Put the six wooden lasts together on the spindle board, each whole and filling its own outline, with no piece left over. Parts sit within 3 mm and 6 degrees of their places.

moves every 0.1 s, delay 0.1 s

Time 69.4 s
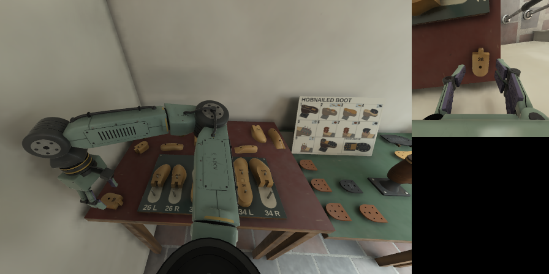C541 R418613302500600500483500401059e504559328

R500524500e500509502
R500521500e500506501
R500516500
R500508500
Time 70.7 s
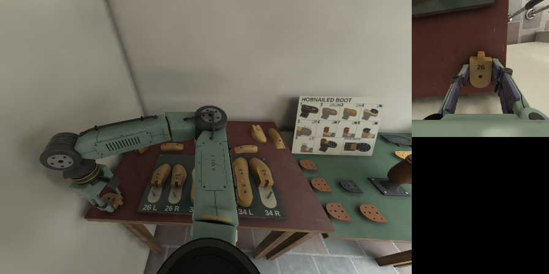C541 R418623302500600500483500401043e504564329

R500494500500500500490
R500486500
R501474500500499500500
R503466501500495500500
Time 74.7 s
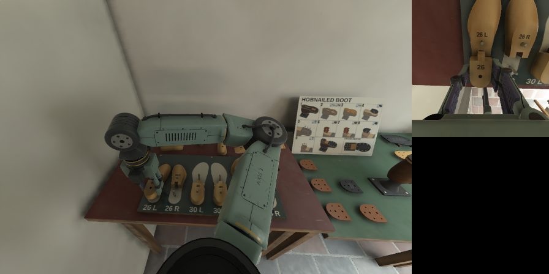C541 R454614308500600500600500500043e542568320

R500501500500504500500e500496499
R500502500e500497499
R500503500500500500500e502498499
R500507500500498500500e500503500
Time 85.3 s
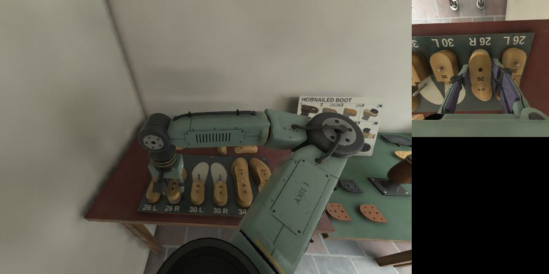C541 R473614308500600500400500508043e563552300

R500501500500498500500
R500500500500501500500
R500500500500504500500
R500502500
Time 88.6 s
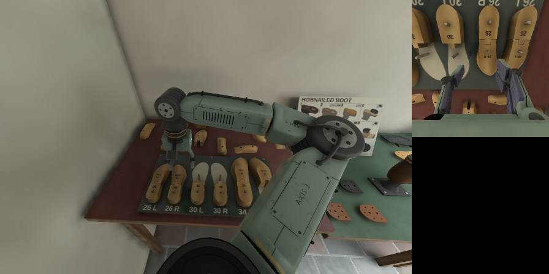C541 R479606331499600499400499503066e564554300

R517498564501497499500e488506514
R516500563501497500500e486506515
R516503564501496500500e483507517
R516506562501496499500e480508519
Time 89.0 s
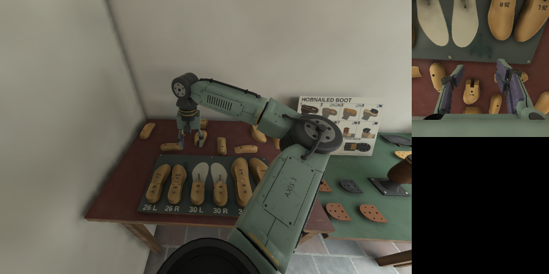C541 R486604357499600499400499498066e559557306

R514510553502497499500e482509517
R510513542502497499500e485510514
R506515525e492509508
R502514512e497507504
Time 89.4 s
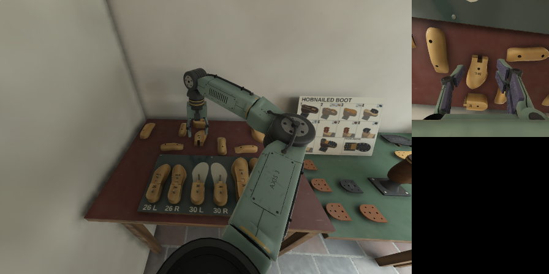C541 R492608379500600499400500493066e552560313

R501510504501500500500e500503501
R500506501
hold
hold
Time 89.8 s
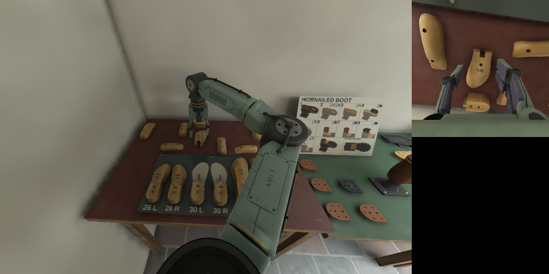C541 R492612382500600500400500493066e551562314

hold
R500506500
R500513499
R500521499
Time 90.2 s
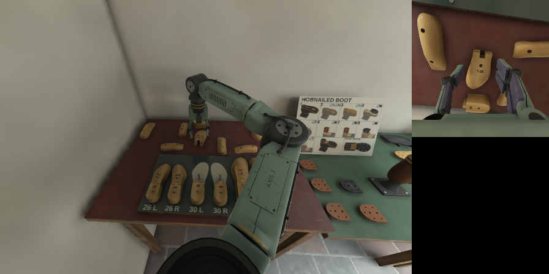C541 R493614382500600500400500493066e551563314

R500524500
R500521500
R500515500
R500508500
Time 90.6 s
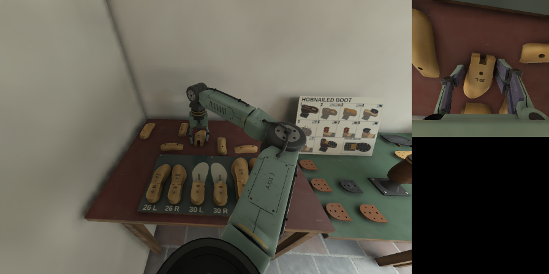C541 R492623381500600500400500493066e552568314

hold
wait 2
R500500500500500500460
R500500500500500500460
R500500500500500500460
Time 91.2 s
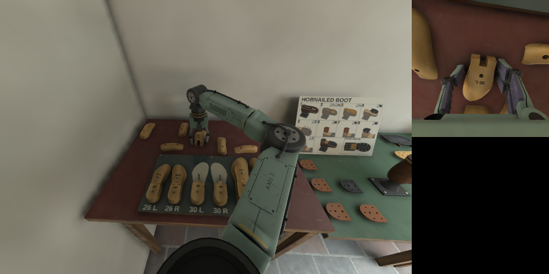C541 R493624382500600500400500493066e553569314

R500500500500500500460
R500500500500500500460
R500500500500500500490
R500496500500500500490
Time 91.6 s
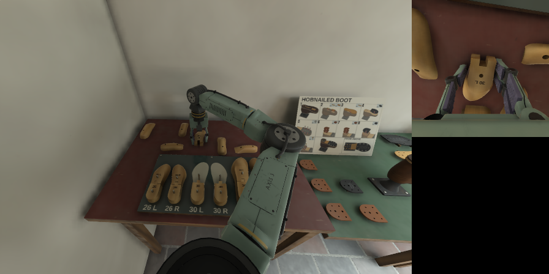C541 R493624382500600500400500493056e553569314

R500489500500500500490
R500478499e498486499
R500468497e498482498
R500465487e504479492
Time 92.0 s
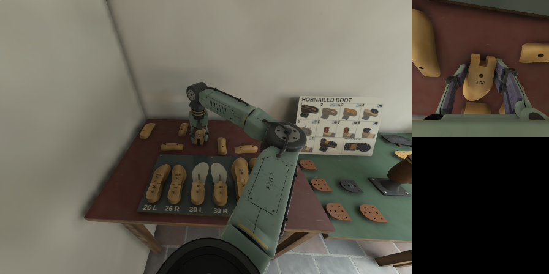C541 R493620381500600500400500493055e552567314

R501470470
R502476454500499500500
R503480442e528489473
R502485438499499500500e528491471
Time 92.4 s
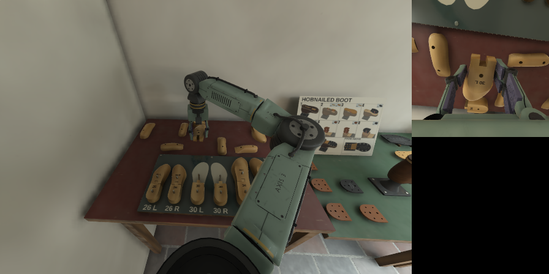C541 R493607370500600501400500492055e558559308

R502488435e526491470
R502492433e525494469
R503496434498499500500e524496469
R502502439e521499472
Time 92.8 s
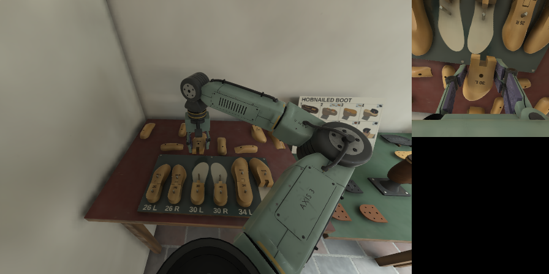C541 R494602344500600501400500491055e569556296

R502509451
R501514467
R500515484499499501500
R500513495
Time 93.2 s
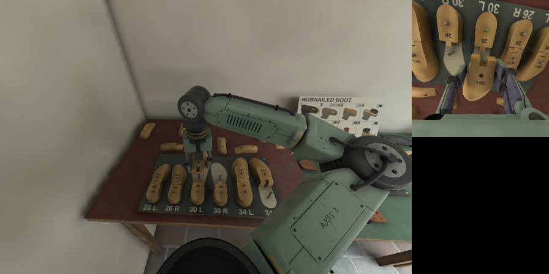C541 R495605323501600500400501490055e576558286

R500509500
hold
hold
R500500500
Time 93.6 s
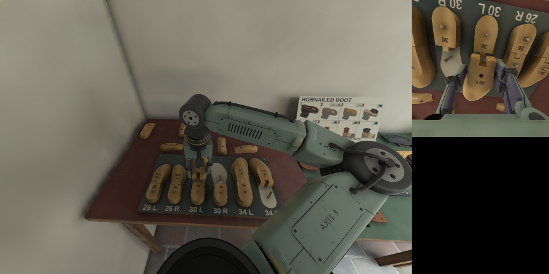C541 R495609323500600500401500490055e577559286

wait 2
R500501499
R500503499
R500505499
R500506500500501500500
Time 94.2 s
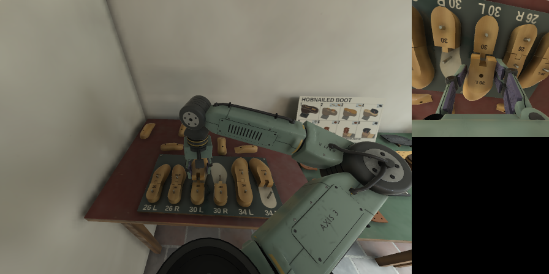C541 R495610322500600500401500490055e577559286

R500506500
R500506500
R500504500
R500503500
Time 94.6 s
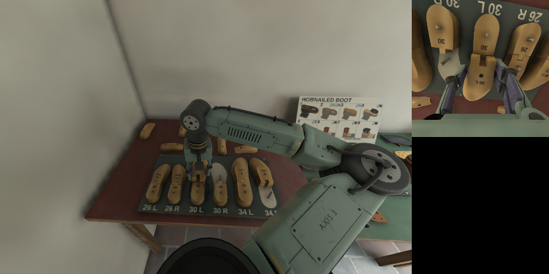C541 R495612322500600500400500490055e577561286

hold
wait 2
R500500500
R500501501
R500502501500501500500
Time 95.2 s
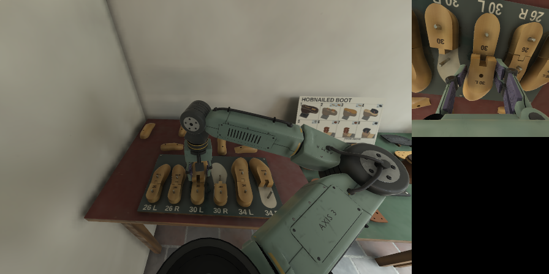C541 R495613322500600500400500490055e577561286

R499501500500502500500
R500500500501498500500
R500500500501494500500
R500501500
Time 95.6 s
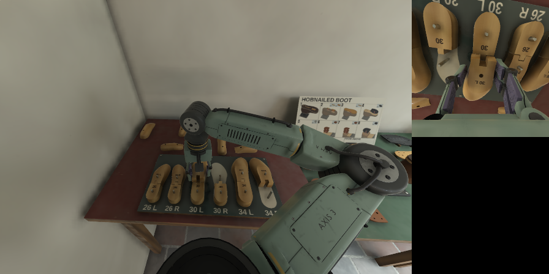C541 R495613322500600500401500489055e577561287

R500503500500500500500e499498500
R500508500500503500500e500499499
R500512500
R500514500500501500500
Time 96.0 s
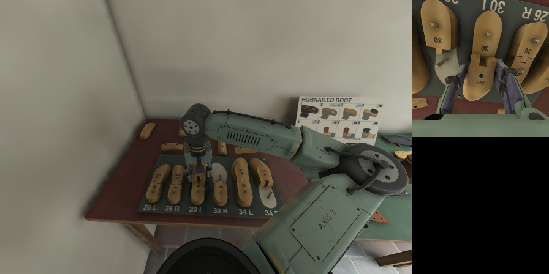C541 R495616322500600500401500489055e577562287

R500513500
R500510500
R500505500
hold
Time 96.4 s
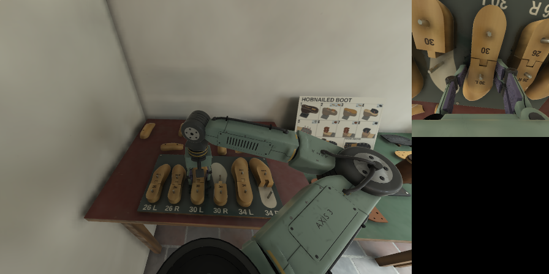C541 R495621322500600500401500489055e578564287

hold
R500501500500500500510
hold
hold
R500500500
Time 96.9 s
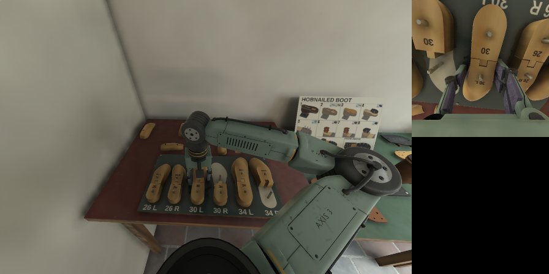C541 R495621322500600500401500489059e578565287

hold
hold
R500493500
R500486501
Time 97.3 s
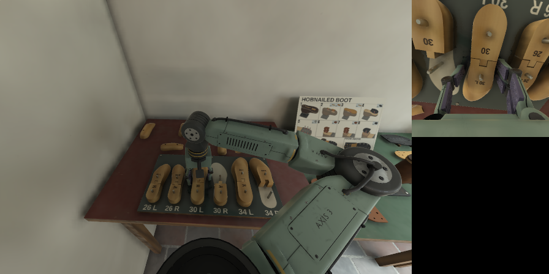C541 R495621322500600500401500489066e578565287

R497477503500497500500
R493472508500492500500
R485475519500482500500e483490521
R476480531500472500500e474494533
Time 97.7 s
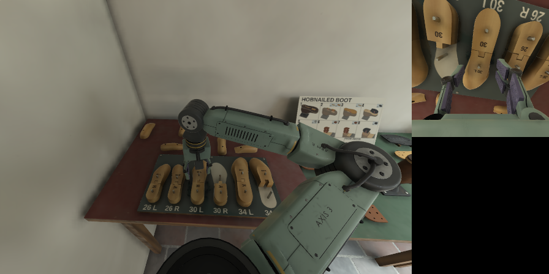C541 R493611325500600500402500482066e576561288

R470487538500466500500e467500540
R468490540500463500500e465504540
R467493541500461500500e462504538
R467495542501460500500e462491530
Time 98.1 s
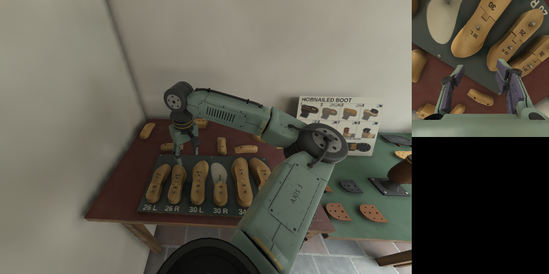C541 R481606340500600499422499438066e564561303

R466498543501460500500e461491527
R467498543501460500500e460498527
R467502542501460500500e459508527
R468506541501462501500e461509523
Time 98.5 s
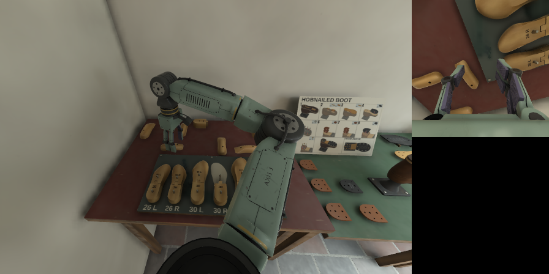C541 R467604357500600499468499405066e547559316

R473510535501468501500
R480512527502476500500
R488514516502485500500
R495513507501493500500
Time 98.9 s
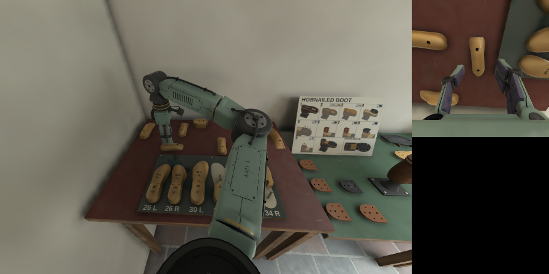C541 R456608370501600499510499400066e533563324

R499509502
R500506501
hold
hold
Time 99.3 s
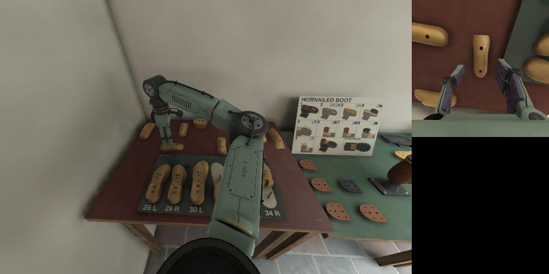C541 R456612372501600500513500401066e531566325

hold
R500507500500500501484
R500514500
R500522500500500500500
R500525500e503509500
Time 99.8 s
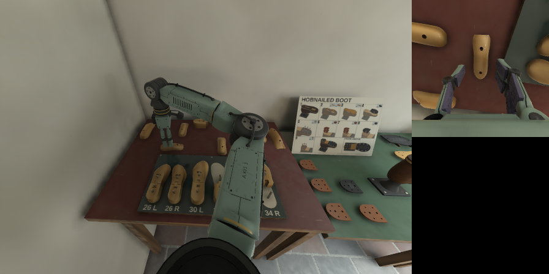C541 R456615372500600500513500401060e532568325

R500522499
R501516500
R500508500
hold
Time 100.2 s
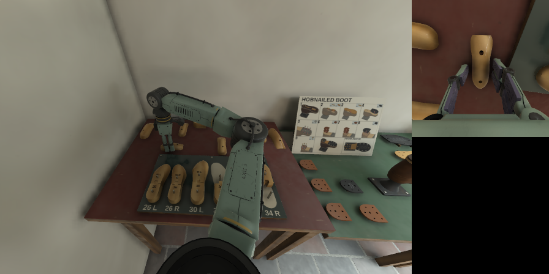C541 R456623371500600500513500401050e533571325

hold
R500500500500500500460
R500500500500500500460
R500500500500500500460
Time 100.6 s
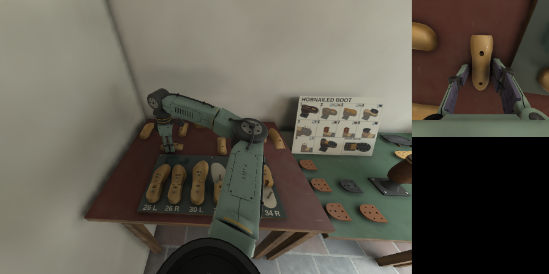C541 R456624371500600500513500401046e533572325

R500500500500500500460
R500500500500500500490
R500500500500500500490
R500499500500500500490
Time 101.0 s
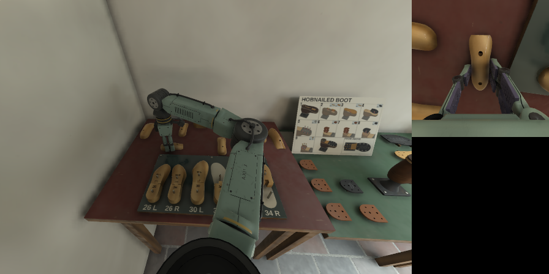C541 R456624371500600500513500401037e533572325

R500494500
R500486500
R499474499500499500500
R499466496500497500500e498482498
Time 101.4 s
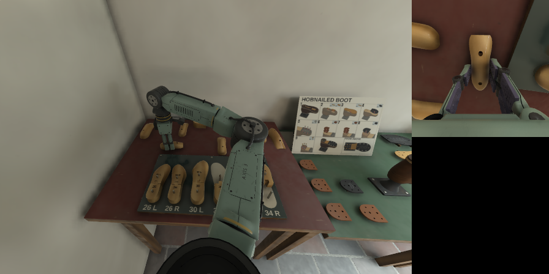C541 R456620371500600500513500401037e533571325

R500468483500489500500e503481496
R500474469500479500500
R499481457500470500500e513491493
R498484451500466500500e516482489
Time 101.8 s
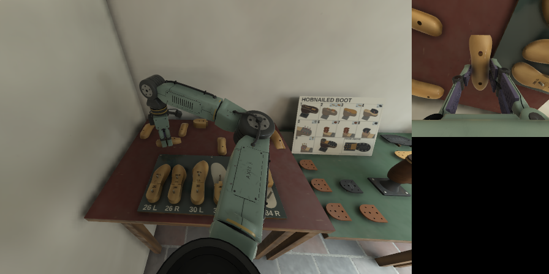C541 R456608363500600501534501406037e534564323

R498488447499463500500e516484489
R499491446499463500500e511494493
R499494445499462499500e509502496
R498496445499462499500e508495495
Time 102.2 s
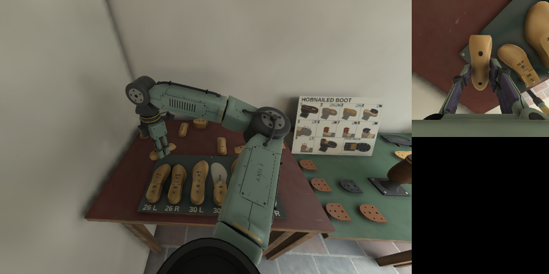C541 R455603341500600501576501435037e541559319

R498499446499462500500e507489493
R498502448499464500500e504496497
R499508455499469500500e501506501
R498513466498476500500e499511504
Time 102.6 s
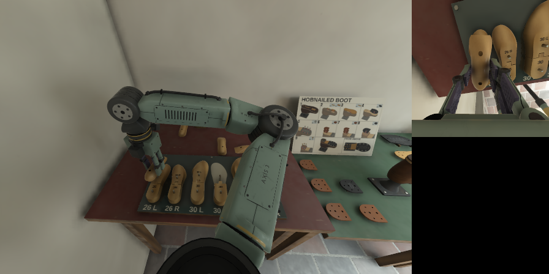C541 R454603319500600501598500482037e543557317

R499515482498487500500
R499514492
R500510498
R500505500
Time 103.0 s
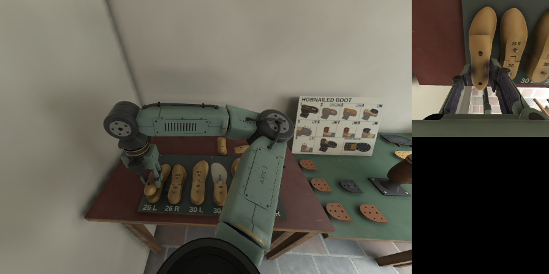C541 R454609312500600499600500498037e543561318

R500502501
hold
R500500500
hold
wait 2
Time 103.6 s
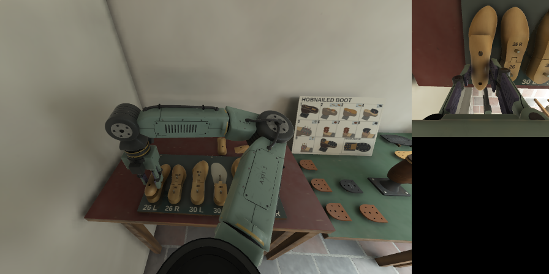C541 R454610312500600500600500498037e543562319

R500502500500501500500
R500504499
R501505499500501500500
R501506500
R500507501
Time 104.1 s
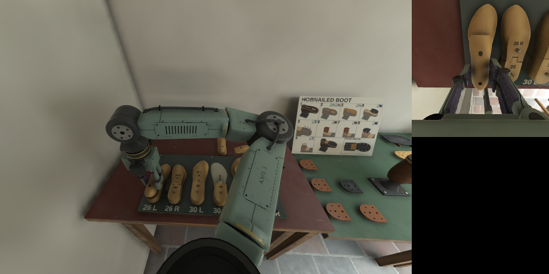C541 R454611312500600500600500497037e543562319

R499507500
R500506500
R500504500
hold
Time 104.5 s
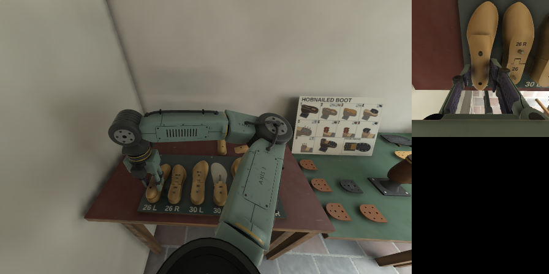C541 R454614312500600500600500497037e544564319

hold
hold
R500500500500500500510
hold
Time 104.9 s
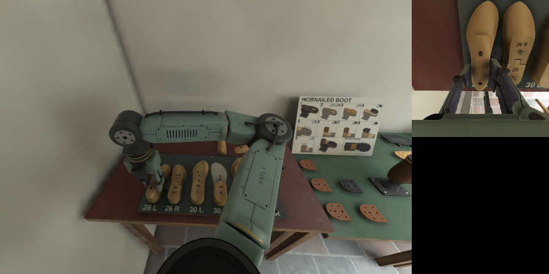C541 R454615312500600500600500497037e544564319

hold
hold
hold
hold
R500493500500500500507
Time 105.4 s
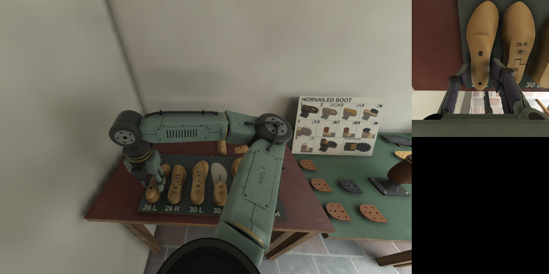C541 R454615312500600500600500497047e544564319

R500485501
R501477506e499487497
R502475514
R505479531
